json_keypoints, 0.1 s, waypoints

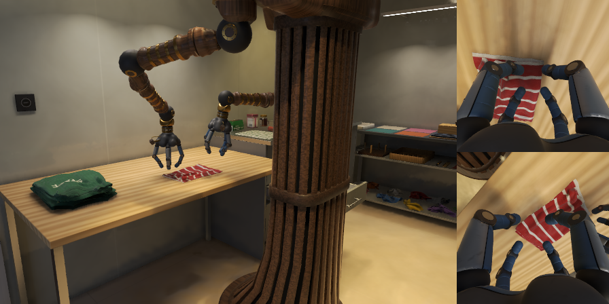R 489 -43 944, 13 15 -98, 99 9 15, 76, tips 0 -48 179, 47 0 179, 0 48 179, -48 0 179. L 675 130 862, -1 0 -100, 61 79 0, 57, tips 0 39 179, 39 0 179, 0 -38 179, -39 0 179. Base. Camera -742 1118 1319, 68 -70 -22, -71 -70 0
{"right": {"points": [472.9, -60.7, 1061.3, 441.8, -47.0, 936.6, 536.4, -38.8, 950.8], "thumb": [0.0, -48.0, 179.0], "index": [47.4, 0.1, 178.7], "middle": [-0.1, 47.7, 178.9], "ring": [-47.6, -0.1, 179.1]}, "left": {"points": [676.1, 130.2, 981.9, 699.0, 160.7, 861.7, 651.8, 99.3, 862.1], "thumb": [0.0, 38.8, 179.1], "index": [38.6, -0.1, 178.9], "middle": [-0.2, -38.3, 179.0], "ring": [-38.6, -0.2, 179.0]}, "base": [0.0, 0.0, 0.000]}

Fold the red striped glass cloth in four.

{"right": {"points": [473.0, -60.5, 1061.4, 441.5, -46.8, 936.7, 536.6, -38.5, 951.0], "thumb": [0.0, -48.1, 179.0], "index": [47.5, 0.1, 178.6], "middle": [-0.1, 48.1, 178.8], "ring": [-47.7, -0.1, 179.0]}, "left": {"points": [675.2, 129.5, 974.1, 697.0, 161.1, 854.1, 653.6, 97.7, 854.1], "thumb": [0.0, 38.9, 179.0], "index": [38.0, -0.1, 178.9], "middle": [-0.2, -38.3, 179.2], "ring": [-37.9, -0.2, 178.8]}, "base": [0.4, -0.2, 0.000]}
